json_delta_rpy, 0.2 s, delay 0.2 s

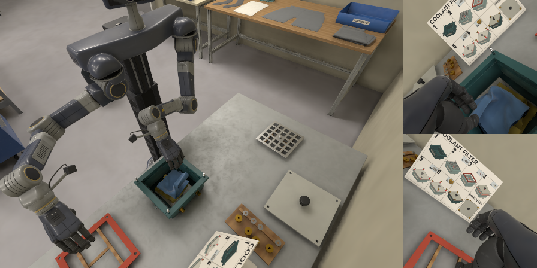R 430 -599 240, 9 0 -100, 100 1 9, 55, tips 15 12 124, 21 82 125, 4 82 125, -13 82 121, -28 84 109. L 393 -227 140, 5 -1 -100, -99 16 -5, 7, tips 15 -36 124, 21 -58 125, 4 -58 125, -13 -58 121, -27 -60 110. Base. Camera 850 -464 916, -47 44 -76, 73 68 -5

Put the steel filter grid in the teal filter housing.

{"left": {"position": {"x": -1.5, "y": -0.7, "z": -18.3}, "rotation": {"roll": 0.0, "pitch": 0.0, "yaw": 2.3}}}
